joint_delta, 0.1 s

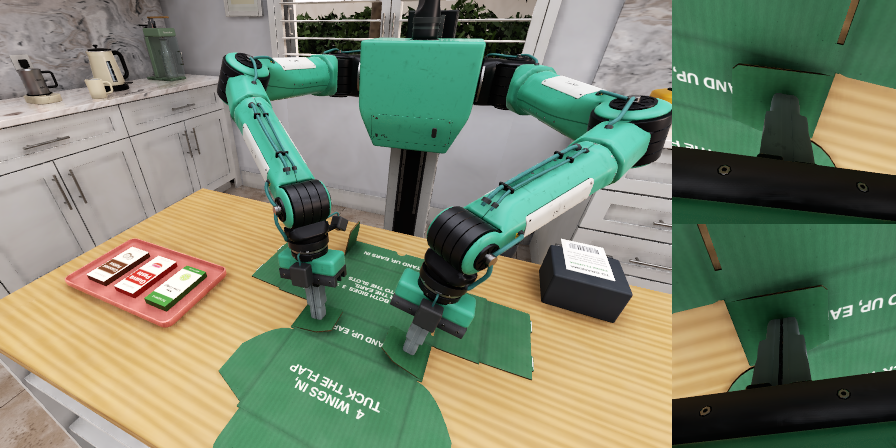R joints 95 15 -118 69 104 -54 56, 734 -50 21, 16 16 -97, 8 98 18, 1. L joints 88 24 -104 67 97 -63 36, 751 124 25, 13 -18 -97, 11 98 -17, 0. Torso joints 557. Base. Camera 1108 124 471, -79 -29 -53, -35 94 0

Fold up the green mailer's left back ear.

R496498500497500503499504 L492498501494497505497500
